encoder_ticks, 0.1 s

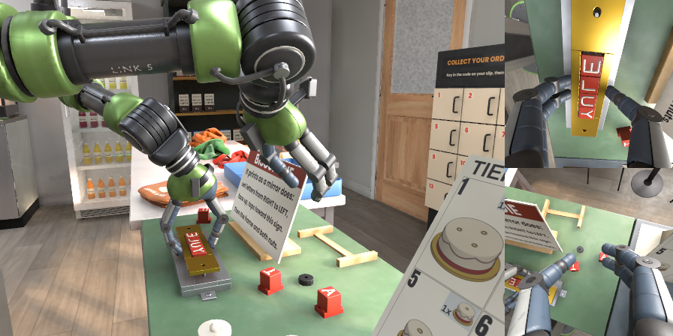R joints 0 -8 102 51 -92 48, 482 -96 192, 47 30 -83, 53 -85 -1, 38, tips 0 -28 146, 12 27 146, -12 27 147. L joints -46 -18 92 -39 -56 -107, 314 65 43, -1 0 -100, 98 18 -1, 46, tips 0 31 145, 12 -31 146, -12 -32 146. Torso joints 803. Base. Camera 344 -605 328, 12 97 -21, 99 -12 -2
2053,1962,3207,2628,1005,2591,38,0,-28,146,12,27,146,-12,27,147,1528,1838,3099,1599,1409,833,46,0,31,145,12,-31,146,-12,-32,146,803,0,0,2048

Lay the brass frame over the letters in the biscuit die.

2053,1962,3207,2628,1005,2591,38,0,-28,145,12,27,146,-12,27,146,1527,1840,3095,1598,1411,836,31,0,21,142,12,-23,145,-12,-23,145,803,0,0,2048
